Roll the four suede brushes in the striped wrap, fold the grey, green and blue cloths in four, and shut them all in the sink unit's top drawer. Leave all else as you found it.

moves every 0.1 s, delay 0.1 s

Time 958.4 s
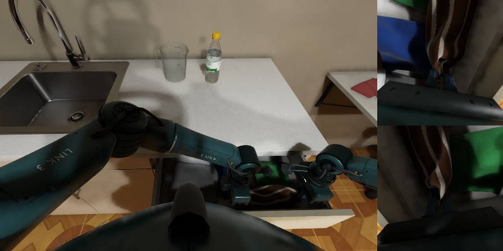C548 R591654308497600493499507600021e632566257 L538654308501600493500493400021e471565308 E500548

R501499497500500500511 L499499497500500500511
R501498498 L498498498
R502497499500500500510 L497497499500500500510
R505495500 L495495500
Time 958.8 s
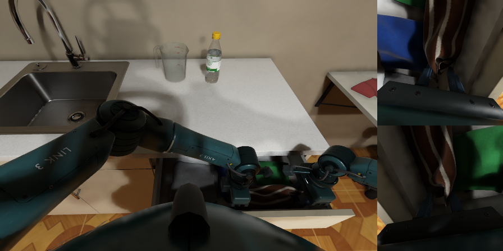C548 R592654307497600493499507600045e632565256 L537653307501600493500493400045e470564308 E500548

R507492501500500500505 L492492501500500500504
R507489501 L491490501
R506488501 L492488501
R505485501501500500500 L493486501500500499500
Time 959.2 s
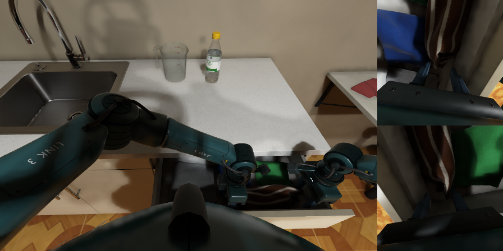C548 R595650307497600493499507600050e634561255 L534650307501600493500493400049e466561310 E500548

R504483501501500501500 L493483502501500498500
R503480502501501502500 L493480503502500498500
R502478502502501502500 L494478503502500498500
R503477502502501502500 L494478502501500498500
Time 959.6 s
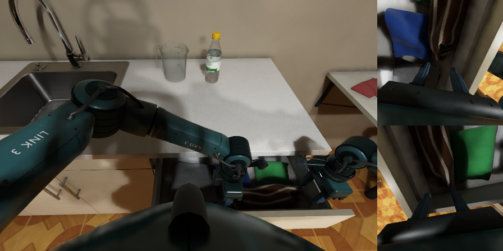C548 R597642308495600495500505600050e635555252 L531641309504600495500495400049e460554313 E500548

R503478502502500503500 L493478502501499497500
R504477501502500503500 L493477501501500497500
R504477500501500503500 L494478501502500497500
R504478501501500503500 L494478501502500497500
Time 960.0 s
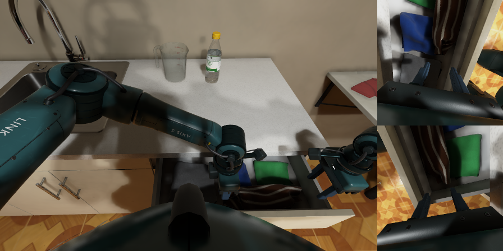C548 R598631309491600498500502600050e637548248 L528631309509600497500497400049e453548315 E500548

R504479501501500503500 L494479501501500497500
R504483501501500503500 L495483501501500498500
R503487500501500503500 L497487500501500498500
R502493500 L499493500
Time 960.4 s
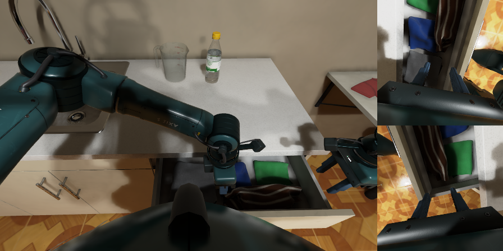C548 R600622309486599500500500600050e638543245 L526622309514599500500500400049e448543316 E500548

hold
hold
L500500500
R500500498500500500495 L498499500500500500503
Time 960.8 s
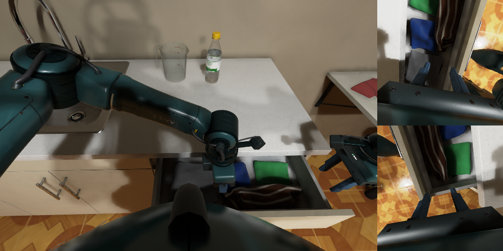C548 R600622309486599500500500600050e638543245 L526622310514599500500500400049e448543316 E500548

R500500490501500500500 L491496500500500499500
R501500481502500501495 L484491501501500498503
R501500472503500502495 L476487502502500497500
R501500467504500503500 L471485501502500497504
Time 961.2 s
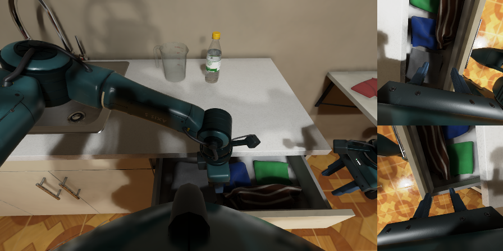C548 R600622303485599502500498600041e638534239 L520619310516599501500501400055e439540316 E500548

R500500468504500503495 L468484501502500497500e463483494
R499500470504500503500 L466485502502500497503e460484491
R495501474504500504495 L464487502502500498500
R492503478504499505500 L461488502502500498504
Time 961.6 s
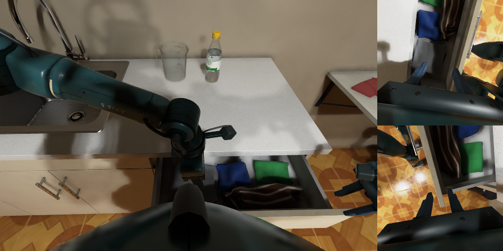C548 R600621288479597509500491600030e635520230 L504610310521598505500506400062e421533312 E500548

R487507481505499507495 L458489503502500499500
R484511482505499508500 L456490503502500499503
R483513485505499507495 L457491502502500499500
R483514489506499507500 L460493502502501499503e461494471
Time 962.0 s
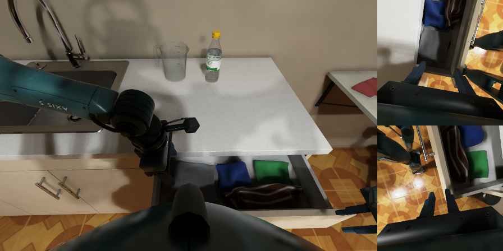C548 R594624281470594515500484599021e634517228 L487606311524597509500509400069e401531301 E500548

R485515494507498507495 L462494502
R489517499507498505500 L466495501502500500503
R489520501507499504495 L468497500
R489520501508499504500 L469497501501500500503
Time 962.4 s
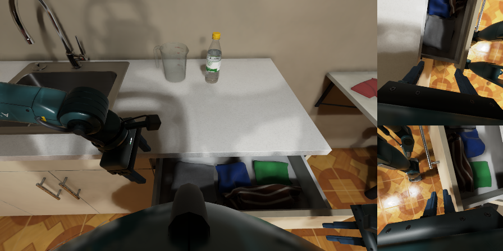C548 R588633279461589524500474596011e636524231 L471604311525596511500512401075e386531287 E500548

R491518501507499504497 L473498501501500499500
R494517501506499503500e504520501 L478498500
R496515501505499503497e503522493 L482498500
R498512502505499502500 L486498500
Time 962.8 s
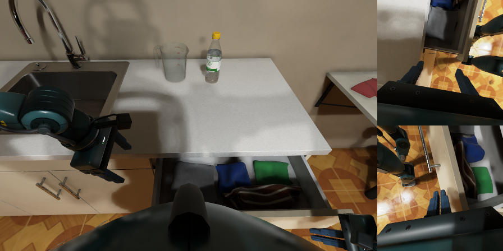C548 R584641279455583532500464593000e638533232 L459603312526596513500513401078e378533275 E500548

R497510501504499502500 L488499500501500500500
R497506500e499514486 L492500501
Re498512479
R499501500
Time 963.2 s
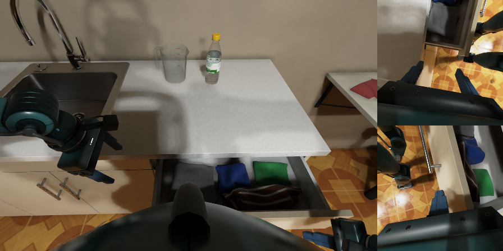C548 R584646280455582536500460592000e638538231 L455604312526596513500514401078e376534271 E500548

Re498506489
hold
R500500500
Re501498504 Le500500499
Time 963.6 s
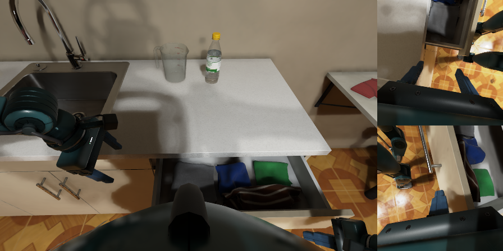C548 R583645280454581536500460592000e637539228 L455604312526596513500514401078e376534271 E500548

hold
hold
hold
hold
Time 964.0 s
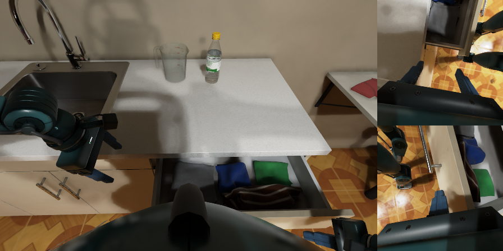C548 R583645280453581536500460592000e637538229 L455603312526596513500514401078e376534271 E500548

hold
Re500503494
hold
R500500501
R500500504
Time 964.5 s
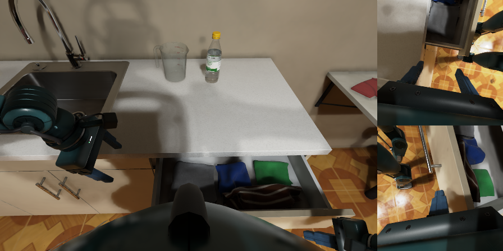C548 R583644280453581536500460592000e637538228 L455603312526596513500514401078e376533271 E500548

R500501506500500499500 L500500500
R499501506
R499501507500501498500
R500501509e500506499 Le500499501
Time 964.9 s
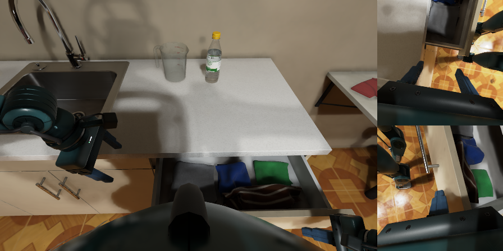C548 R583646283454581536500460591000e638539233 L455604312526596513500514401078e376534272 E500548

R499502510500502497500e499512491 Le500503500
R499501511500502496500
R500501514500502496500
R500501515500502498500
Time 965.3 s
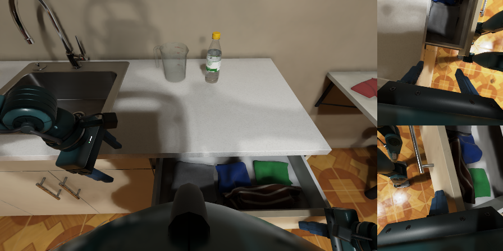C548 R583645288459584537500460592000e638542232 L455603312526596514500514401078e376533272 E500548

R500501518501501498500
R500501520503500498500e501503517
R501501523504500499500
R501501525504501499500
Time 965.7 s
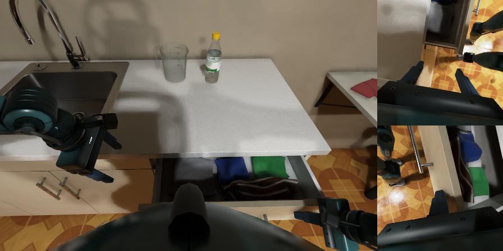C548 R583646297461583540500456590000e638544238 L455603312526596514500514401078e376534272 E500548

R501501523504501498500
R501500516503501499500
R501500511502501499500
R501500509502500499500e500502504
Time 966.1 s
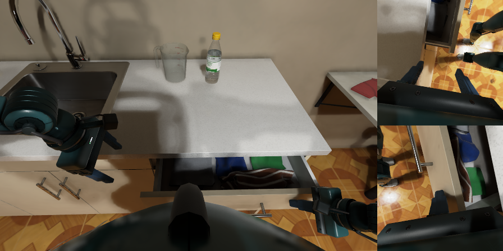C548 R582646303463582544500453588000e638544244 L455603312526596513500514401078e376533272 E500548

R501500510502500499500e499502504
R501500512503501499500e500506500 Le500501501
R501500512503501499500
R501500511503500499500e499503503 Le500498501
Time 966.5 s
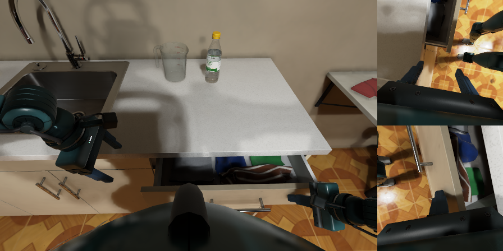C548 R582645307464581547500450587000e638545245 L455602312526596513500514401078e376533271 E500548

R501500511503500499500
R501500512504501499500
R501500512504501499500e499505502 Le499505500
R500500512503500499500e497510495 Le500493503
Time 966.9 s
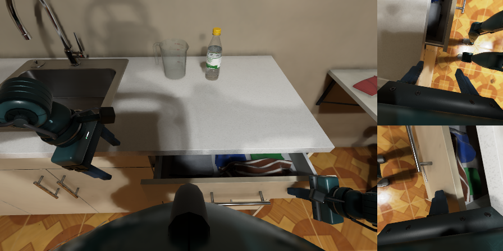C548 R582642311465579550499446584000e638545245 L455598312526596513500514401078e376531271 E500548

R499500514505501499500e496517490 Le500492503
R499501516507501498500e495524484
R501506521509503498500e494536479 Le500498503
R502514528513504498500e489559467
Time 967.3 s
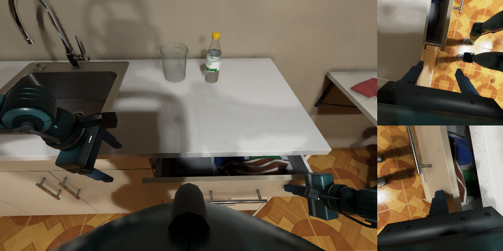C548 R579644315464577552496443582000e637549246 L455604312526596513500514401078e376533272 E500548

R505517533518507497500e481578451
R514517536522510496500e471589438
R522518536524513495500e460595429
R533518531523515494500e452588429
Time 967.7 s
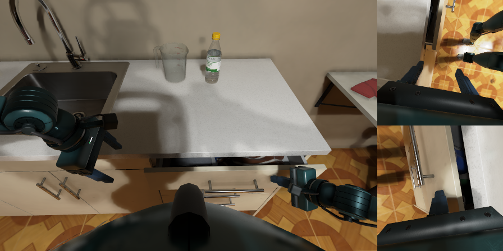C548 R573646325463567564496430571000e632569239 L455603312526596513500514401078e376534272 E500548

R536516523521514493500e449573438
R527513516516510494500e455551461
R508507514512505497500e466534484
R500504516511503498500e472527494
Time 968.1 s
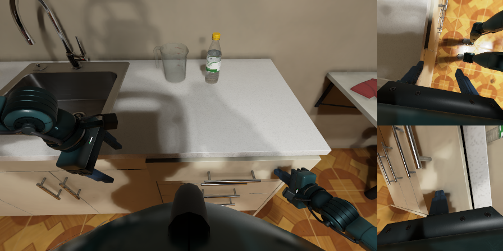C548 R582651333477550583500414552000e615593222 L455603312526596514500514401078e376534272 E500548

R500504515509503498500e475523498
R499503512508502499500
R498503510506501500500
R498502507504501500500
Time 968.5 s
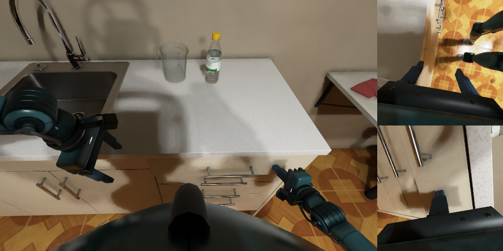C548 R582652337481540590500409540000e606600220 L455603312526596514500514401078e376534272 E500548

hold
hold
R498500503
hold
R498500503500499500500
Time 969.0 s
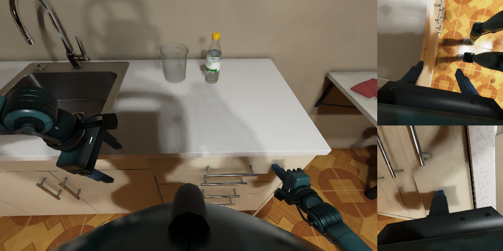C548 R582652337482538590500408539000e605601220 L455603312526596514500514401078e376534272 E500548

R498500505501499500500
R498500507503500500500
R498501508504501500500
R498501508504501500500
R498501508503500499500
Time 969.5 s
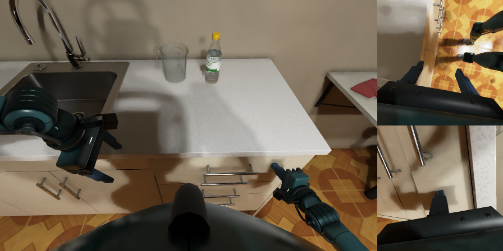C548 R582652339483534592500406535000e601603221 L455603312526596514500514401078e376534272 E500548

R498501509503500499500
R498502509504500500500
R498502508504500500500
R499501507503501500500e499503507
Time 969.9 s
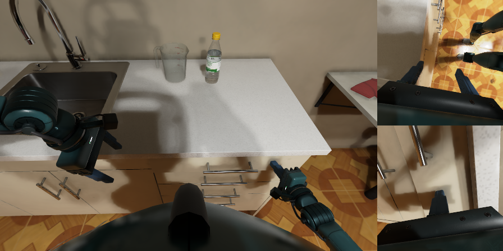C548 R582653342484528595500404528000e599606223 L455603312526596513500514401078e376534272 E500548

R499500506502501500500e500501506
R499499504502500500500e500501504
R499500501e500500501
hold
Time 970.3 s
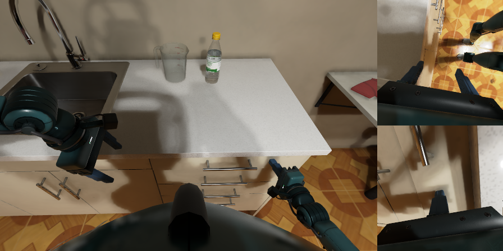C548 R581653343484525595500403526000e599606224 L455603312526596513500514401078e376534271 E500548

hold
hold
R501499495499499500508
R503497489498499500515
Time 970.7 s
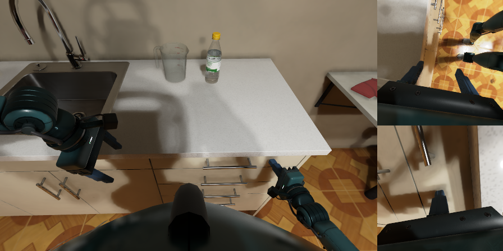C548 R582653343484526595500404526001e599605224 L455603312526596513500514401078e376534271 E500548

R504497484497499500500
R505497481497499501515
R506496480496499501500
R506496480496499500511e516483486
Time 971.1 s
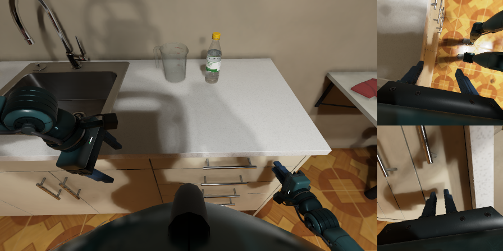C548 R584651334482531593500405531025e604600217 L455603312526596513500514401078e376534271 E500548

R506496480497498500500e517482488
R507496480497498501515e516482488
R509496480496499501500e515481489
R510495480495499501518
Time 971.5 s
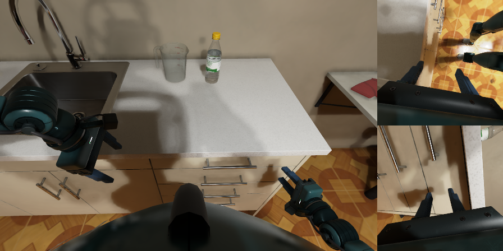C548 R587650326480535591500407536048e611592212 L455603312526596513500514401078e376533271 E500548

R511495480495498501500
R511495480496498500516
R511495481496498500500
R510495483496499501509
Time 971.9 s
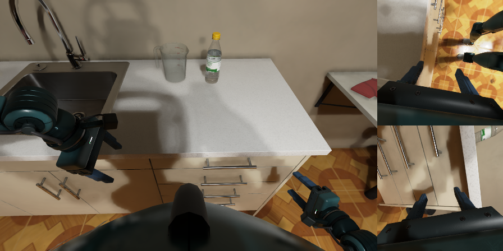C548 R592647316477542588500410544073e619581208 L455603312526596513500514401078e376534271 E500548

R508496487497499501500
R506498490497499501500
R504499495
R501499498500500500500
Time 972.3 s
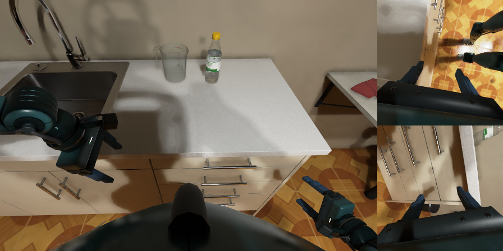C548 R595646312476546585500412547080e623574208 L455603312526596513500514401078e376534271 E500548

hold
hold
hold
hold
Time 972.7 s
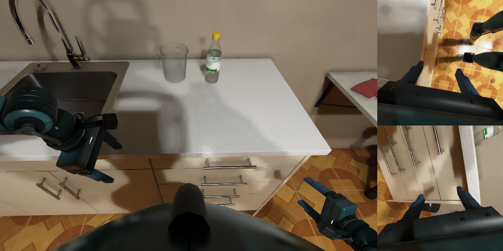C548 R595646312476546586500412547080e623574208 L455603312526596513500514401078e376534271 E500548

hold
hold
hold
hold
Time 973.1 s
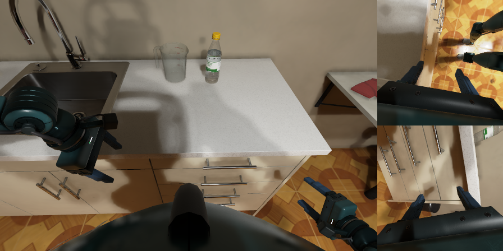C548 R595646312476546586500412547080e623574208 L455603312526596513500514401078e376534271 E500548

hold
